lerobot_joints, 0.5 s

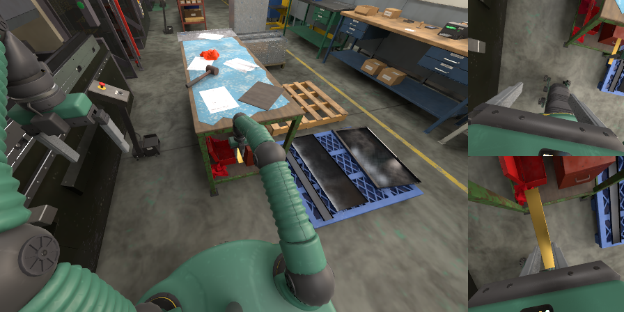R joints 0 63 -1 52 1 65 -1, 653 -197 590, 0 0 -100, 0 -100 0, 27. L joints 6 14 -3 57 1 110 -8, 446 250 1007, 0 0 -100, 0 -100 0, 110. Torso joints 573. Base. Head -15 52. Camera 107 -19 1318, 59 -16 -79, -26 -97 0
{"right_j1.pos": -0.4, "right_j2.pos": 62.7, "right_j3.pos": -0.9, "right_j4.pos": 51.5, "right_j5.pos": 0.9, "right_j6.pos": 65.4, "right_j7.pos": -0.5, "right_grip.pos": 24, "left_j1.pos": 6.0, "left_j2.pos": 13.5, "left_j3.pos": -2.7, "left_j4.pos": 56.6, "left_j5.pos": 0.7, "left_j6.pos": 109.9, "left_j7.pos": -8.3, "left_grip.pos": 100, "t1.pos": 572.8, "forward.pos": 0.0, "left.pos": 0.0, "turn_left.pos": 0.0, "pan.pos": -15.0, "tilt.pos": 51.9}

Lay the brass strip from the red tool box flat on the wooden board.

{"right_j1.pos": -0.4, "right_j2.pos": 54.9, "right_j3.pos": -0.9, "right_j4.pos": 44.9, "right_j5.pos": 0.8, "right_j6.pos": 80.1, "right_j7.pos": -0.4, "right_grip.pos": 0, "left_j1.pos": 6.0, "left_j2.pos": 13.6, "left_j3.pos": -2.7, "left_j4.pos": 56.4, "left_j5.pos": 0.7, "left_j6.pos": 110.0, "left_j7.pos": -8.3, "left_grip.pos": 100, "t1.pos": 572.8, "forward.pos": -0.1, "left.pos": 0.0, "turn_left.pos": 0.0, "pan.pos": -15.0, "tilt.pos": 51.9}
